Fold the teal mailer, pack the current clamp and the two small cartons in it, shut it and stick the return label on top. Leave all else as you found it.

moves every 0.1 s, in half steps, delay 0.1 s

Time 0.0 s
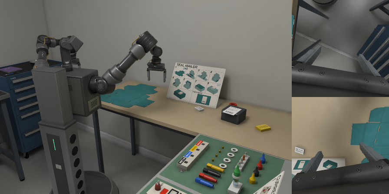C522 R514641684500600500408500540110e498560623 L331652801500600500408500540110e292576753

hold
B498500494
B493500480
R501500496 L502498498 B487500462
B482501448
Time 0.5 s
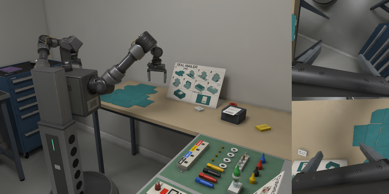C522 R515641673500600499411500545110e496560612 L339653801500600500411500545110e297576755

L505494493 B479501442
B480501446
R498498500 B485501458
B491500474
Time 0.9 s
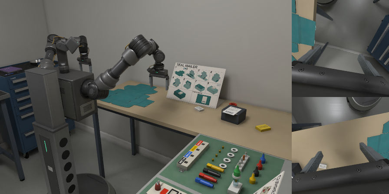C522 R516641639500600500419500559110e487560584 L363651794500600500419500559110e314576756

L497506507
R500500508 L497504505
hold
hold
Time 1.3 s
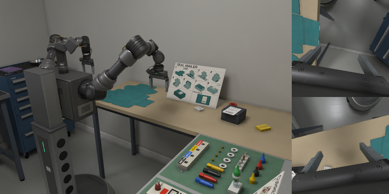C522 R515641638500600500420500560110e486560582 L365652794500600500420500560110e316576756

L500498498
hold
hold
hold
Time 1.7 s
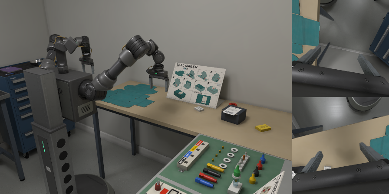C522 R515641637500600500420500560110e486560582 L365652794500600500420500560110e315576756

hold
hold
R500496500 L500496500
R500486500e500486500 L500484500e500486500
R500470500e500468500 L500470500e500468500
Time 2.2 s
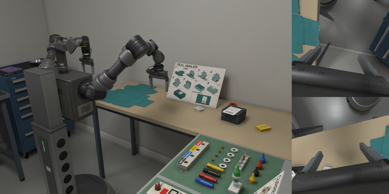C522 R515639638500600500420500560110e485559582 L365651794500600500420500560110e316575756

R500458498e500458500 L500460500e500458500
R498458498e502460500 L498460498e498460500
R500470500e502470500 L500468498e498468502
R500488500 L500486500
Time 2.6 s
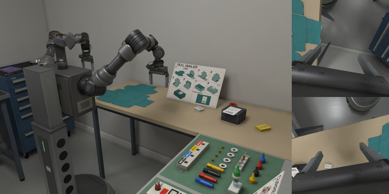C522 R515631637500600500420500560110e486551582 L365642794500600500420500560110e315567756

hold
hold
hold
R500498500
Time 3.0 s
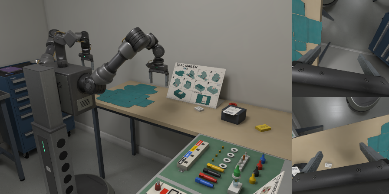C522 R515631637500600500420500560110e486550582 L365642794500600500420500560110e315566756

R500498498504496499460 L502500500500504500460
R500496490525480493460 L510510500501528504460
R500494480548462486460 L518518498502552508460
R499496476556454482460 L523516493502558510460
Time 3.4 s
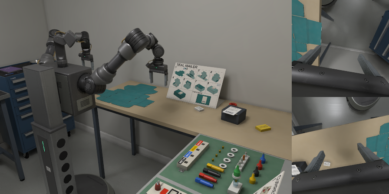C522 R515630636504598518412495547076e486558565 L366645795497600500434498575093e319566756

R498498482553456481460 L525512493502556510460
R498502498541464481460 L520516498502548508460
R497504513531470483460 L513518503501540504460e521492494
R495504515525476485467 L509516506501534504460e519492494
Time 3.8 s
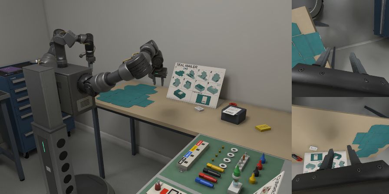C522 R515630634507587549402496521026e489584542 L371647793492600503462494592044e326566755

R494506511525476483500e503582465 L511510502501532504464
R496512519529470480500e486554464 L518510496501538506500
R493520534532464475500e479534466 L520512496501546506500
R490528551533460471500 L522516499501550506500e523508501
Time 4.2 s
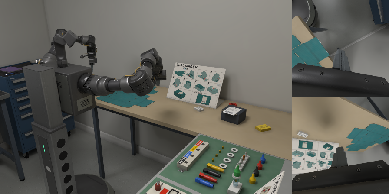C522 R514633638505574567400508499000e488598535 L374650793490599506490493599000e331565754

R489538574532452467500 L525522501502558508500e525514503
R488548592529446463500 L529522500502562508500e529512502
R489556602521442465500 L535522499500564508500e527514503
R488558609513438465500 L536520499502564508500e527512501
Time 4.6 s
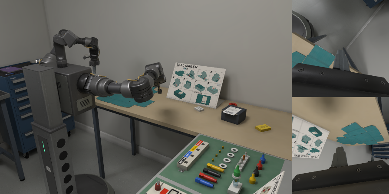C522 R511642655493557582413536468000e496609542 L379654793488599512534493594000e337568755

R487554613505438464500 L536520499502564508500e523516503
R483548616501436463500 L535520499502564508500e523516503
R482542618494436462500e559556688 L536522499499564506500e523514501
R482540618490438461500e544502691 L540522498499564506500e523520503
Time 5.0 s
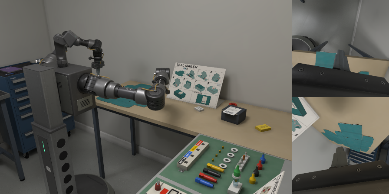C522 R508653680470559575449556435000e511630576 L388659793489598518574496567000e342571755

R482538618485438458500e526452687 L542520495499564506500e523520503
R486538611484442454500e507420674 L544522495497564505500e524524505
R489536602484446450500e487404664 L548522494495564505500e526528505
R492538591483450446500e468400654 L551522491495564503500e526530505
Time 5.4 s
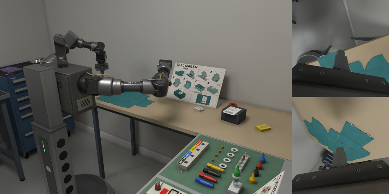C522 R504662705462577551503557418000e513615615 L397664792494598520597501524000e348577756

R496534580482450444500e450404645 L555522491495564503500
R495532566480450445500e436422636 L557522490494564501500e533528499
R496528552478452445500e426434626 L559522490492564500500e533532499
R496524542477454448500 L559520490492562500500e534534497
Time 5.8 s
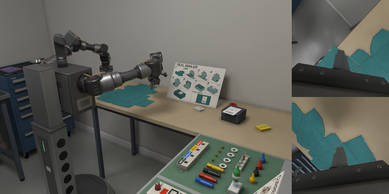C522 R502669722481594528554533423000e500598645 L410669790501599517597503476000e355583756

R497518533476458452500 L555518491494556499500e536534495
R497514523478466462500 L547516490495546497500e531520492
R498508511487480478500 L525510495498526498500e517506492
L508500498e504500497
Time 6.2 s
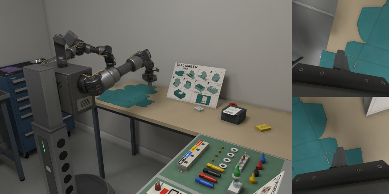C522 R501672729506599510580501440000e486593662 L421673788507599510581500441000e362588754

Le498504502
L500498498500500500500
hold
hold
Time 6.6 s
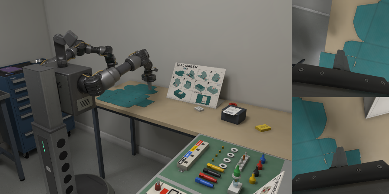C522 R501672728507599510580500441000e486593662 L421673788507599510580501440000e362588754

L500500500
hold
R500526498 L500524498
R498560498 L498560498
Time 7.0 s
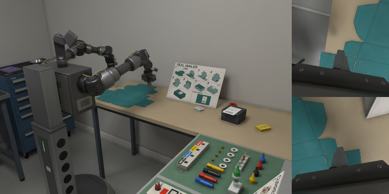C522 R501674728508599510580500440000e487594662 L421674788507599510580500440000e362589755

R496576499 L498576500
R498568500 L500568502
R498548498 L500546500500500498500
R498528498 L498526498
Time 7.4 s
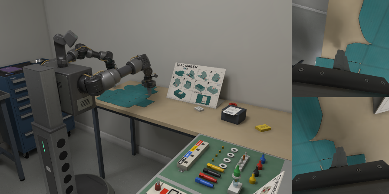C522 R501688728507599509580500440000e488603663 L421688788507599510580500440000e362598757

R498516498 L497516496
R500512500 L500514498e501518504
R502508500
hold
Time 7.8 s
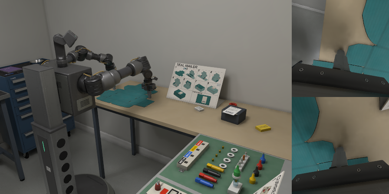C522 R501691728508599510580500440000e489604663 L420691788508599510580500440000e362601758

hold
R495504505 L507504496
R489502508500502500500 L512502491
R486500511 L516500489
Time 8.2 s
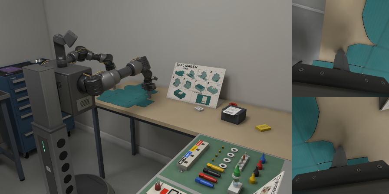C522 R500691728508599510580499440000e488604663 L421691787507599510580500440000e362601757

R486500511500500502500 L514500491
R491496506 L507496494
R493490506 L505490495
R491480508 L507480494
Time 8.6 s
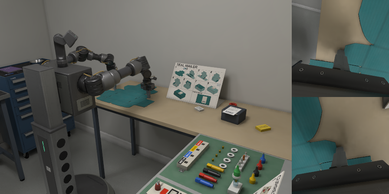C522 R499690729508599509580499439000e487604664 L422690786507599510580501441000e364600756

R488470509 L511470492
R482458512 L516460487
R480458512 L518458486
R498486500506498507500 L500486500494502493500
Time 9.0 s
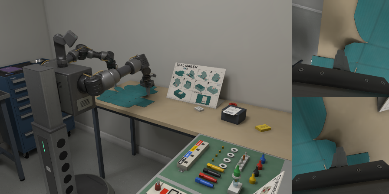C522 R497682730508599509580499440000e485599665 L424682785507599510580501441000e364595755

R521520485508498511500 L481520516492502489500
R523538485509500514500 L479538519489500488500
R507538496511502516500 L493538506489500484500
R491524506514500518500 L507524493486500480500
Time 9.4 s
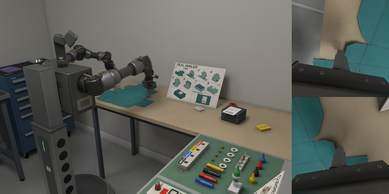C522 R500689729498599516579511440000e493604658 L421688787516599503579489440000e356600761

R482508512517500521500 L518508486483500477500
R480498514523500530500 L520498486477500470500
R479494515528500537500 L519494484472500463500
R475490517530498539500 L525490481472502461500
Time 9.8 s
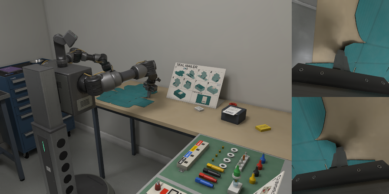C522 R498689730479593531574535443000e500610649 L424689786536593488575464445000e344607766

R468488523528498535500 L532488475474502464500
R457482531517498521500 L540482467
R449478539503498505500 L551478459495502495500
R460476533492500489500 L545476470508500511500
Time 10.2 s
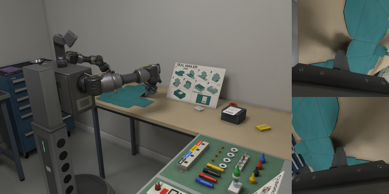C522 R491685735466585541568552449000e502614646 L430685781549584478568447449000e340610768

R452478534486500480500 L546478466516500519500
R447490540483500477500 L551490461517500523500
R447502542486500480500 L555500460512500520500
R458516535492500489500 L546516468509500512500
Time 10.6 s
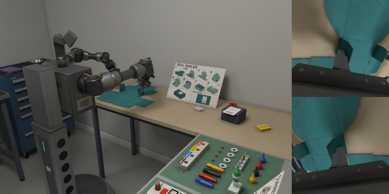C522 R479682744479593531575535444000e492607660 L442682772535593488575465444000e357603760

R464528526 L535528472
R479530515 L519532484
R489524506 L509526492
R496514503 L504514499
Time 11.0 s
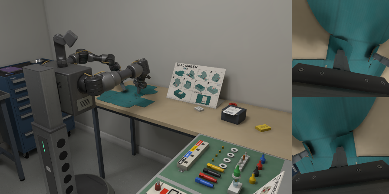C522 R475687747480593530575535444000e488610665 L446687769534593489575466444000e364607757

R500502500 L500502500
R504474497 L496474503
R509448492 L491448506500500498500
R523436481503500504500e521458471 L475436517497500495500
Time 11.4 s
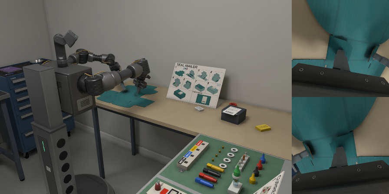C522 R476683746480593530575535443000e488607664 L445683770535593489575465444000e362604758

R542438467e528456459 L455440530
R558440445486500482500 L431440543512500518500
R566442433472500463500 L418442546528500537500e514412470
R544460454477500470500 L444458528523500530500
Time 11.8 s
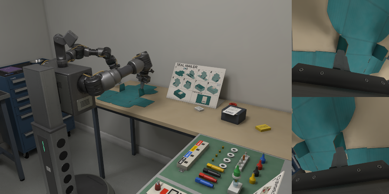C522 R489668734494598521579517441000e490594659 L430668779521598500579482441000e357591758

R516486480 L479484508
hold
L500504502500500502500
L500502500
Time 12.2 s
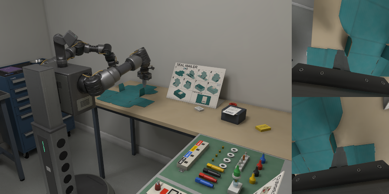C522 R490668734496598518579514440000e488591660 L429668779519598501579486441000e358588756

hold
hold
R498498500 L500500498
R498500500
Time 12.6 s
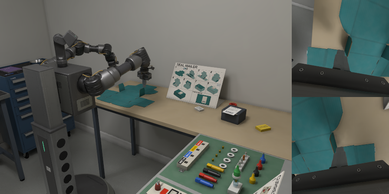C522 R490668733496598518579514440000e488591660 L429668779518598501579486441000e359588756

hold
hold
hold
R483506459496500499500 L466506472499500504500
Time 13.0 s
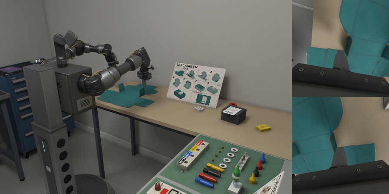C522 R489668732496598518579514440000e488591660 L428668778518598501579486441000e358588756

R467512419491500498500e538482445 L433514444500500508500
R459512402489498498500e537480441 L418512431500502510500
R457512401489498498500e530486449 L418510431500502510500
R457516403489500498500e523478452 L419514433498500511500
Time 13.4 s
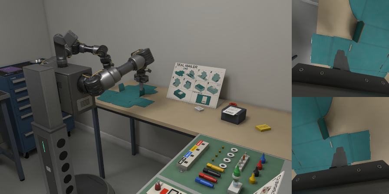C522 R482670714498599512580509440000e496588648 L413671766512599502580491440000e346586761

R460518404489500498500e518478458 L421518435498500511500
R460516404488500500500e519490461 L421516435498502511500
R460518404488500500500e517500466 L421516435499502513500
R464528416490500500500 L431528441498500511500
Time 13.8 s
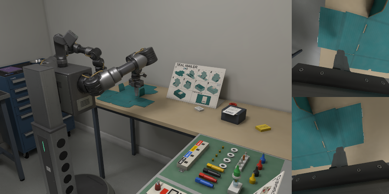C522 R473674694499600504580503440000e500586639 L396674751504600501580497440000e337585763

R472542434492500500500 L448542454498500509500
R480560461494500499500 L468560472
R489566486 L489568488
R496552499 L499552494e515530505
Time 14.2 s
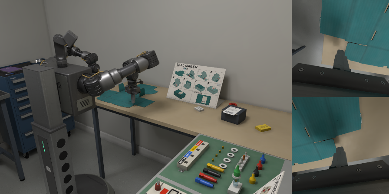C522 R468686684500600500580500440000e502593639 L389686745500600500580500440000e337593766

R498532500 L501530496
R498516498 L501514496
R496506501 L501508496
R493502506 L505504497
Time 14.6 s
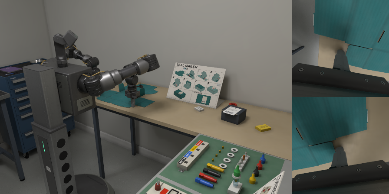C522 R468691685500600500580500440000e502596641 L389691744500600500580500440000e338595766

R491500508 L509500496
R491500508 L511500494
R491500506 L509500492
R493496504 L507496493
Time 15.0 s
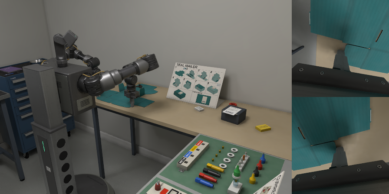C522 R467691686500600500580500439000e501596643 L390691743500600500580501440000e340595765

R493490504 L507490494
R493480506 L509478494
R489470508 L512470491
R484460511 L518460486
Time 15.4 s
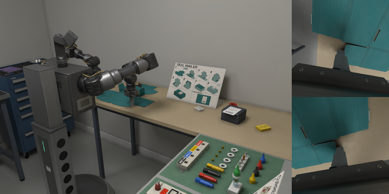C522 R466687686501600499580499439000e500594643 L391687743499600501580501440000e341593765

R482460514e490468500 L518460486
R500486500506498507500e508490478 L500486500494500493500
R520518486509498512500 L480518514491500488500
R521538485511500514500 L481538516489500486500
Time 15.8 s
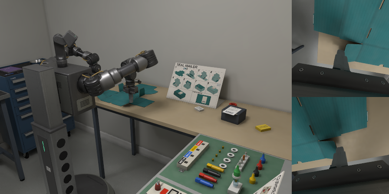C522 R467684685497600502580504440000e502592638 L390684743503600498580496440000e336592766

R507540494511500516500 L495538505489500484500
R493526504514500518500 L507524494486500482500
R484508511517500521500 L516508487483500479500
R480498514523500530500 L517500484477500470500
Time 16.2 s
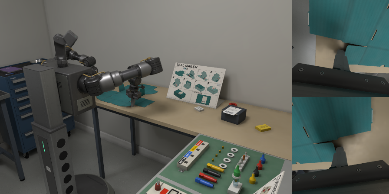C522 R466690686484598512578520441000e508600629 L391690743516598488578480441000e325600769

R479494515528500537500 L519494484472500461500e412544508
R473488518530500539500 L525490481471500459500
R468484523528500535500 L530486477474500464500
R459480531 L541478469
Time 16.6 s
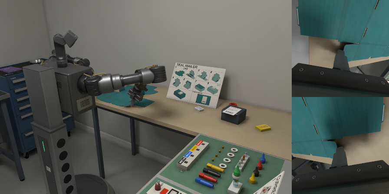C522 R464687687461587530569549447000e514609611 L393688741539587470570451448000e306609770

R450478537505500505500e492490538 L551474461494502493500
R458478533492500491500e484462569 L546476468506500509500
R454480536486500480500 L544478466516500519500
R447490542483500477500 L550488463517500523500
